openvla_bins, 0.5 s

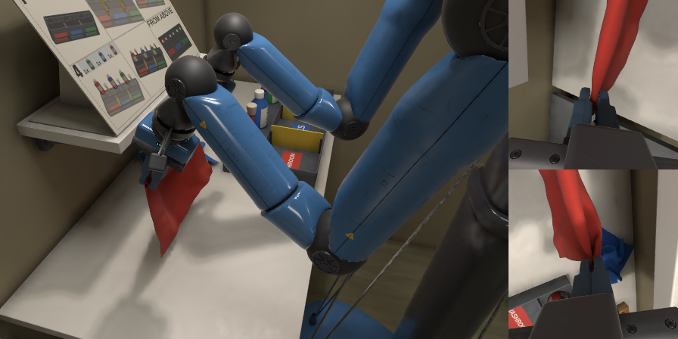R -136 -115 851, -43 64 63, -87 -49 -9, 4. L -189 16 683, -44 64 63, 86 49 10, 10. Base. Camera 704, 3 -79 -62

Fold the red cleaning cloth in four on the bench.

128 128 128 128 128 128 15 128 128 128 128 128 128 21 128 128 128
